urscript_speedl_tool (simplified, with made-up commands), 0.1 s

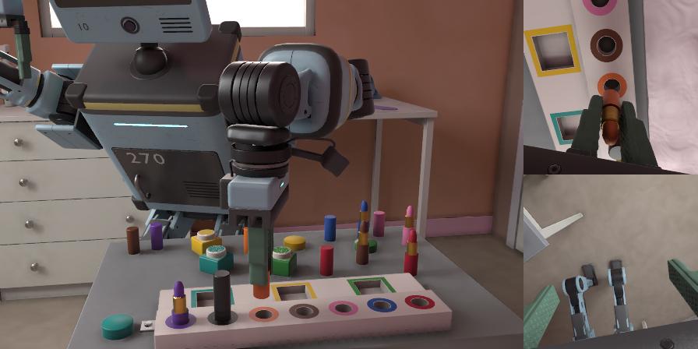R -463 44 904, 0 100 0, -98 0 22, 110. L -2 261 565, 0 100 0, -22 0 -98, 18. Base. Camera 346, 0 25 97, 100 1 0

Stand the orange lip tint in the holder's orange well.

right: speedl(in_tool([0.000, 0.000, 0.000, 0.00, 0.00, 0.00]), a=5)
right: rq_move(0)
left: speedl(in_tool([0.008, 0.002, 0.052, 0.00, 0.00, 0.00]), a=5)
left: rq_move(255)
set_base([0.000, 0.000, 0.00])
